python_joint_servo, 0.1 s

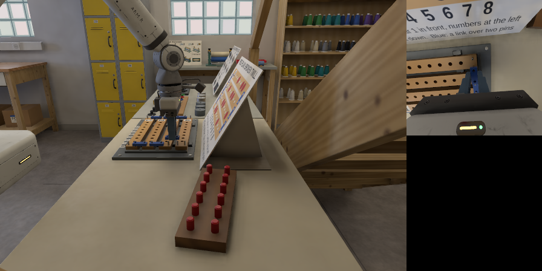R joints -29 38 104 1 39 29, 528 262 62, 0 1 -100, -1 -100 -1, 15. Torso joints 536. Camera 636 -512 348, -2 94 -35, 100 2 -1
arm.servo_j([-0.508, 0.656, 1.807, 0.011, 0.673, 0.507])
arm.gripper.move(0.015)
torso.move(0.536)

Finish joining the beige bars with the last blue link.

arm.servo_j([-0.512, 0.662, 1.808, -0.003, 0.665, 0.513])
arm.gripper.move(0.000)
